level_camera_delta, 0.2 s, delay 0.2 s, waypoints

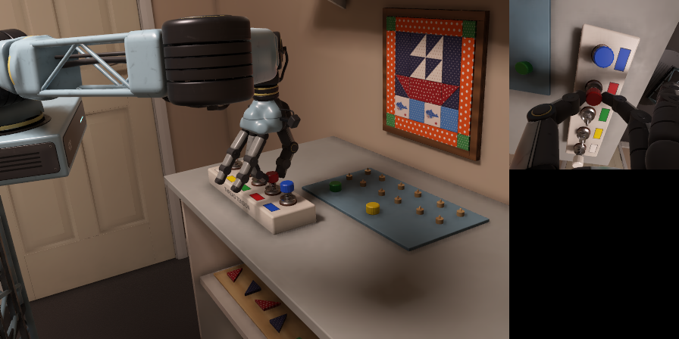R 2 443 1174, 0 100 0, -82 0 -58, 23, tips 0 -25 176, 30 117 163, 0 21 178, -30 121 160. Base. Camera 541, -3 35 94, 100 8 0

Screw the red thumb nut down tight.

R500499500500576500485t500520492i500492505m500472488r500488509 B500500500
